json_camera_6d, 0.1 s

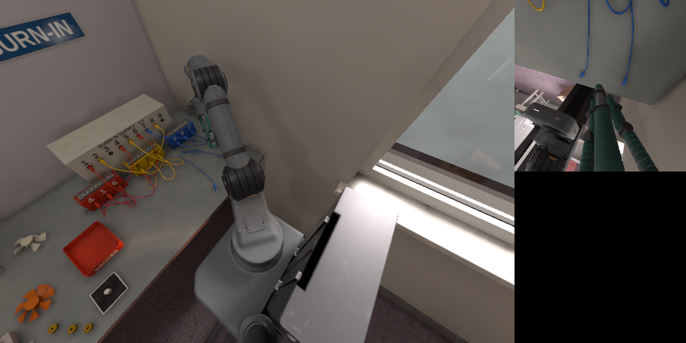R -191 -117 804, 13 91 39, -20 -36 91, 24. Base. Camera 727, 0 -58 -82
{"arm": {"position": [-0.191, -0.117, 0.804], "rotation": [-0.971, 0.200, -0.131, -0.198, -0.364, 0.910], "gripper": 0.024}, "base": [0.000, 0.000, 0.000]}

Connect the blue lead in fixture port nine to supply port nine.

{"arm": {"position": [-0.176, -0.114, 0.826], "rotation": [-0.864, 0.415, -0.284, -0.386, -0.187, 0.903], "gripper": 0.025}, "base": [0.000, 0.000, 0.000]}
